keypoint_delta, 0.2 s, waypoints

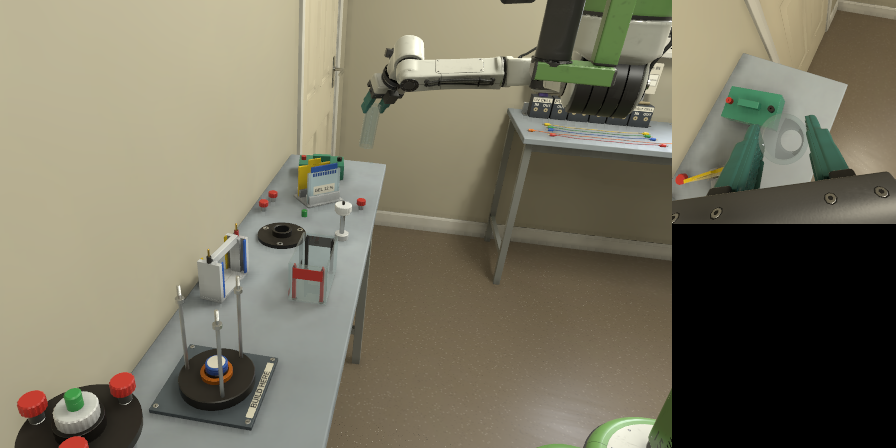R 128 373 1457, -30 76 57, 91 6 40, 44. Base. Camera 619, 2 46 89, 100 -5 0

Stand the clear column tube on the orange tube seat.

R499504442494489505484492503 B500500500
